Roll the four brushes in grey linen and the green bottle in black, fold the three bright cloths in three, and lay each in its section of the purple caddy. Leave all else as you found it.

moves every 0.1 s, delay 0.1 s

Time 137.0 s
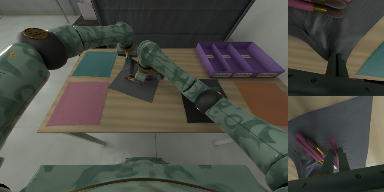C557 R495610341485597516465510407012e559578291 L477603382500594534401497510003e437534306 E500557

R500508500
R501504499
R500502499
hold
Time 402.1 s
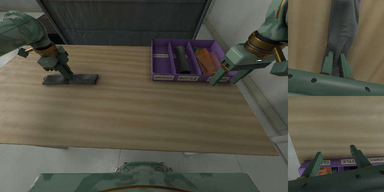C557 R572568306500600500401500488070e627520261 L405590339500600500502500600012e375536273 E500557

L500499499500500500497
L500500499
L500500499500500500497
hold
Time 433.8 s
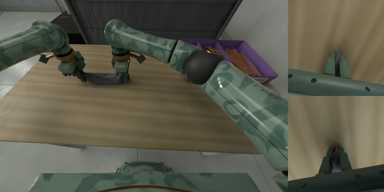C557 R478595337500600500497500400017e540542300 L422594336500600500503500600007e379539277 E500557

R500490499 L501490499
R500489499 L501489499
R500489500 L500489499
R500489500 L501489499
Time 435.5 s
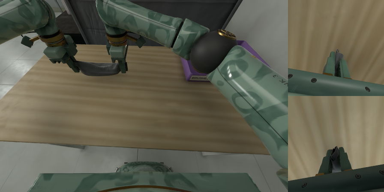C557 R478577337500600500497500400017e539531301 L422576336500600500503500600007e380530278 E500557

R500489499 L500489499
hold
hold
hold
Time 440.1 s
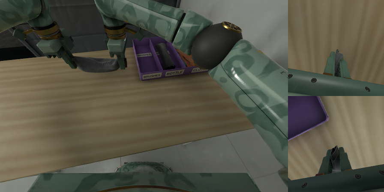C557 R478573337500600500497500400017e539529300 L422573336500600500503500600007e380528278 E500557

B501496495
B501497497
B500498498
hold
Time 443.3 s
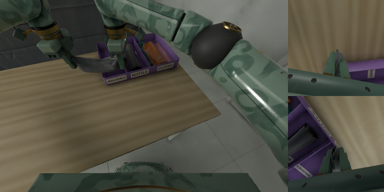C557 R478573337500600500497500400016e539529301 L422572336500600500503500600007e380528279 E500557

hold
hold
hold
hold
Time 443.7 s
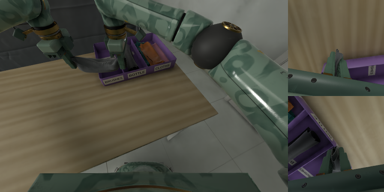C557 R478573337500600500497500400016e539529301 L422573336500600500503500600007e380528278 E500557

hold
hold
hold
hold
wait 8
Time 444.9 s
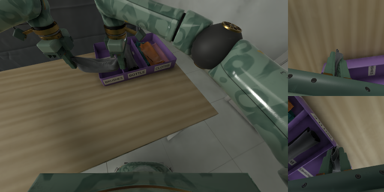C557 R478573337500600500497500400016e539529301 L422573336500600500503500600007e380528278 E500557

hold
hold
hold
hold
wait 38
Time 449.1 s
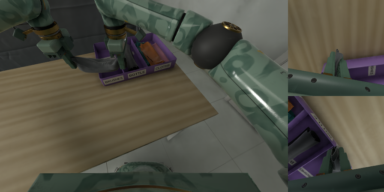C557 R478573337500600500497500400016e539529301 L422573336500600500503500600007e380528278 E500557

hold
hold
hold
hold
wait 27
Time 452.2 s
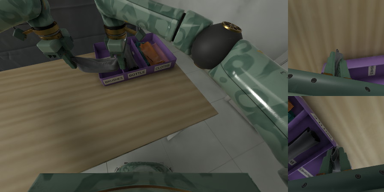C557 R478573337500600500497500400016e539529301 L422573336500600500503500600007e380528278 E500557

hold
hold
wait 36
R500499499500504501500 L500499506501504501500
R500499499500507501500 L500499514502507502500
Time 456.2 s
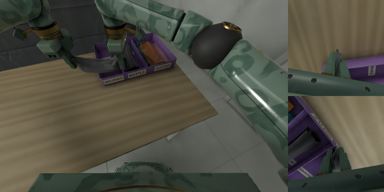C557 R478573337500600500497500400016e539529301 L422573336500600500504500600007e381528279 E500557

R500499499501509501500 L501499518503509503500
R499499499501511502500 L501499520503510504500
R498499499501512502500 L501499522504511504500
R498499499500512502500 L502499524504512504500
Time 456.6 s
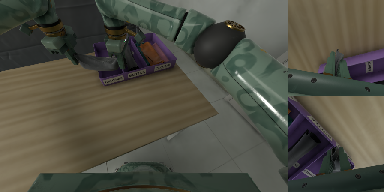C557 R478573337498600501484501401016e540529301 L423572343496600504516497599007e384529283 E500557

R497499499500513503500 L502499525504513504500
R496499499501514503500 L503499527505514505500
R495499500501515503500 L504499528505515505500
R494499500501515503500 L505499528505515505500
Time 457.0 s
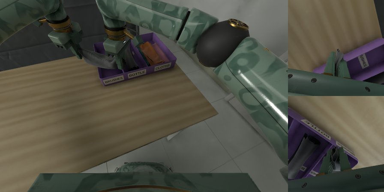C557 R476573337494600503462501407016e542528301 L424573356491599511538493592007e393532290 E500557

R493499500501515503500 L507499528505515505500
R492499500501516503500 L508500528506516505500
R491499501501516503500 L508499528506516505500
R489499502501515503500 L508499528506515505500
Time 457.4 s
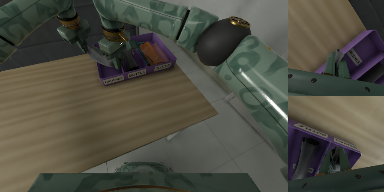C557 R472573338491599507441500419016e541527301 L427573369488597521559490580007e402534295 E500557

R489499502501515503500 L509499526505515506500
R489499503501515502500 L510499525505515506500
R489499503501515502500 L511498525506515505500
R489499503501514503500 L511498523506514504500
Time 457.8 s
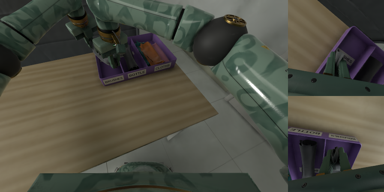C557 R468573339489599510425499434016e536526300 L431573380486594530576491565007e411535299 E500557

R489499504501514503500 L510498521505514504500
R489499504501513502500 L511499520505513504500
R489499504501512502500 L510498518505512504500
R490499504501511502500 L509498516504511504500
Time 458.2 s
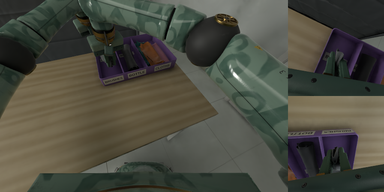C557 R463573341488598514413497451015e531526298 L436573389488592538588492548007e418535302 E500557

R491499505501510502500 L509498514504510504500
R492500504501508502500 L508498511503508503500
R495499502 L504498506502505501500
R499499500500502500500
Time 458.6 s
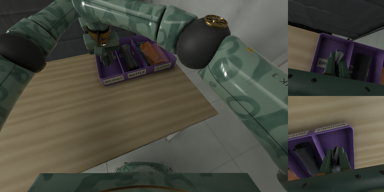C557 R459573343487598517407494463015e527525296 L439572395489589543593495535007e423534303 E500557

L500499500
hold
R500499499
hold
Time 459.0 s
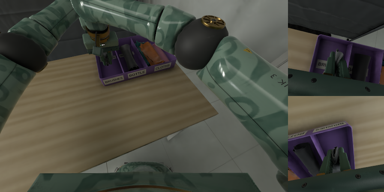C557 R459573344488598517407495464015e527525296 L439572395489589544594494534007e423534303 E500557

hold
L501499499
hold
L501500500
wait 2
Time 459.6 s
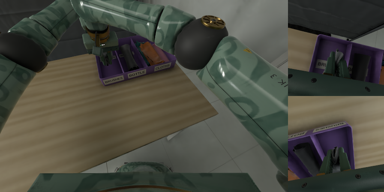C557 R459573344488598517407495464014e526525296 L439573395489589544594494535007e424534303 E500557

R500499499500500500495
hold
hold
hold
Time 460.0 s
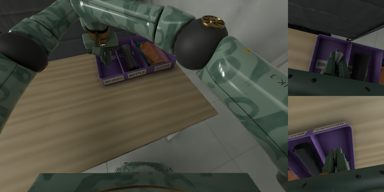C557 R459573344488598517407495464006e526525296 L439573395489589544594494535007e424534303 E500557

hold
R500501499 L500501499
R500514500 L500513499
R500527500 L500526499
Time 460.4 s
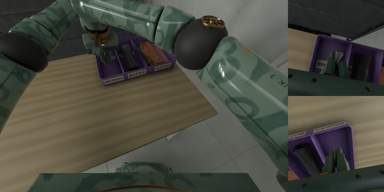C557 R459574344488598517407495464006e526527296 L439573395489589544594494535007e423536303 E500557

R500531500 L500530500
R500526500 L500525500
R500520500 L501519499
R500517499 L501516499
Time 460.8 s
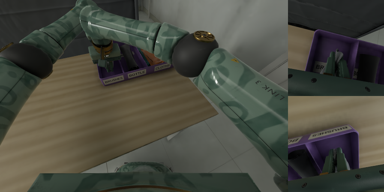C557 R459586344488598517407495464006e527532296 L439584395489589544594494535007e423540302 E500557

R500514499 L500514499
R500512500 L500511499
R500509500 L500508499
R500507499 L500506499
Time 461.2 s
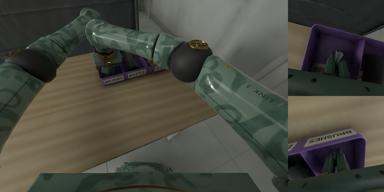C557 R459593344488598517407495464006e526536296 L439591395489589544594494535007e423544302 E500557

R500504499 L500504499
R500503499 L500503500
L500501500
hold
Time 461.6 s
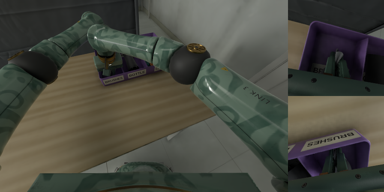C557 R459595344488598517407495464006e526538296 L439594395489589544594494535007e424545302 E500557

hold
hold
hold
R501499500
hold
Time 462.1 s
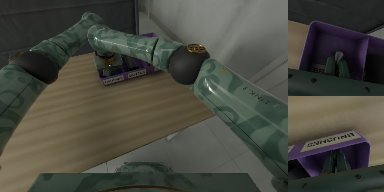C557 R459595344488598517407495463006e526538296 L439594395489589544594494535007e424545302 E500557

hold
hold
R501499499500500500518 L500499499500500500517
R501499499500500500540 L500498499500500500539
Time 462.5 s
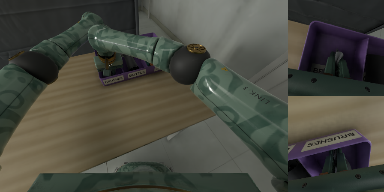C557 R459595344488598517407495463006e527538296 L439594395489589544594494535007e424545302 E500557

R500498500
R500497500501500500523 L500497500500500500516
L500497500
R501498499 L501497499
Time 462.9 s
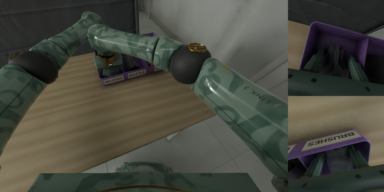C557 R459595344488598517407495463062e527538296 L439593395489589544594494535062e424544302 E500557

R501497499 L500497499
R501495498 L500495500
R501491497 L500491500
R501488497500500500503 L500488500500500500503
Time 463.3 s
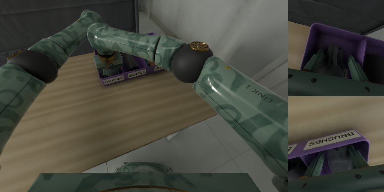C557 R459593343488598517407495463062e528537297 L439592396489589544594494535062e424544302 E500557

R500487498 L500487499
R500487498 L500487499
R501487498 L500487500
R501486498e502489501 L500485500
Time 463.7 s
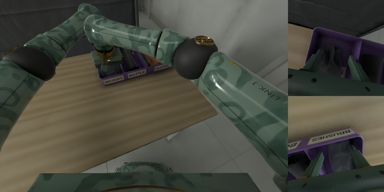C557 R460588343488598517407495463065e529534297 L439586396489589544594494535065e424542302 E500557

R501481498 L500480500
R501475498 L500475500e501485500
R501472498 L501472499e501483501
R501474498 L500473499e502485500
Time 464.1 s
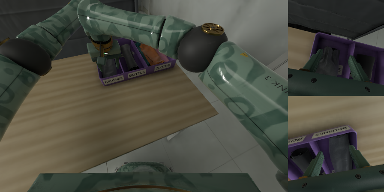C557 R460577342488598518407495464065e529527298 L439576396489589544594494535065e424535303 E500557

R500484498 L500484500
R500494499 L500494500
hold
hold
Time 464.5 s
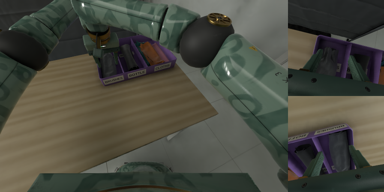C557 R460573342488598517407495464065e529525297 L439572396489589544594494535065e425533303 E500557

R510493493499500500503 L494494486499498499503
R519486486499501499507 L488490472498496498505
R524484483 L484489466497495498500
R525485483499501498503 L484490466497494498503
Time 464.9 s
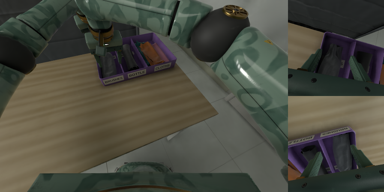C557 R467569337489598517407495465072e539522300 L435569387489590541592493539070e412535300 E500557

R527488484498501498500 L484491466496494498500
R528490485498501498500 L483492465496495497500
R530493486498501499500 L483492465496495497500
R530494486498501499503 L483494465496494498504
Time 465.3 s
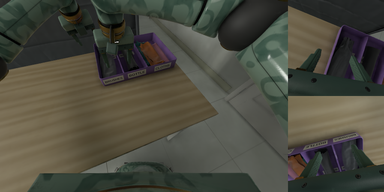C557 R477565332491598515406496466075e548518301 L429566374489592537588492546073e401535295 E500557

R532495486 L483495465495494498500
R533495486499501498500 L482496464495494497500e473491479
R534496487499502498500 L482496463495494496500
R535496488498501498503 L481496463495493497503
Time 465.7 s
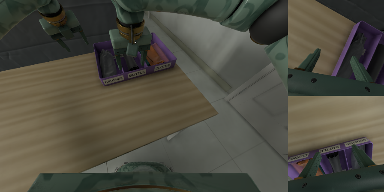C557 R492564325492599514405497468078e566514301 L420564357490595530583491555077e385532284 E500557

R537497489 L481497463495493497500
R538497489499501499500 L481497463495494497500
R539497489499502498500 L480497462495494497500
R540497490499501498503 L480497462495493497504
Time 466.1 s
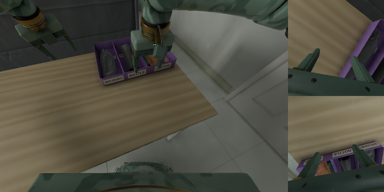C557 R508562320494599512405498470081e582512297 L411562341491597524577491563080e375530272 E500557

R541498491498501498500 L480498462495493497500
R543499491 L479499461495493497500
R544499491499501498500 L479499461495493497500
R542499492499501498500 L480499463495494497500
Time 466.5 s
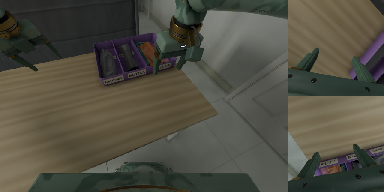C557 R526562316495599510404498471084e598512290 L402562325493598517569492572084e367529259 E500557

R527499495 L487499477
R510500498 L495500491
L500500499499499500500
L500500499
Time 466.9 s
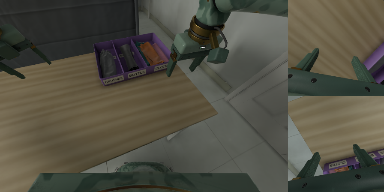C557 R533562315496599510404499471084e603513287 L399562319494599514567493574084e365529253 E500557

L500499499
hold
hold
hold
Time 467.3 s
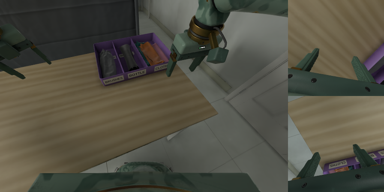C557 R533562315496599510404499471084e603512287 L399562319494599514567494574084e365529254 E500557

hold
hold
hold
hold
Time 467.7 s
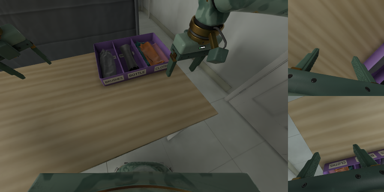C557 R533562315496599510404499471084e603512287 L399562319494599514567494574084e365529254 E500557

hold
hold
hold
hold
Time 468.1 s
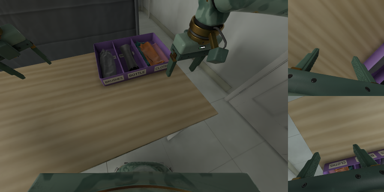C557 R533562315496599510404499471084e603512287 L399562319494599514567494574084e365529254 E500557

done
